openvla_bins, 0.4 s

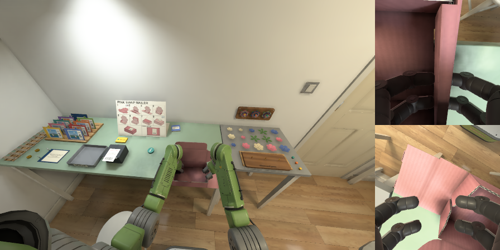R 159 283 746, 4 64 77, -91 35 -24, 46, tips 19 -31 131, 18 31 130, -18 31 130, -18 -31 131. L -87 304 834, -7 65 76, -100 -9 -1, 6, tips 18 11 127, 18 -11 126, -18 -10 128, -18 11 128. Base. Camera 789, 0 -76 -65

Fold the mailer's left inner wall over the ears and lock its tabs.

154 136 119 151 87 49 93 128 128 128 128 128 128 128 128 128 128 128 128 129 124 136 114 130 142 0 128 128 128 128 128 128 128 127 128 128 128 128 128 128 128
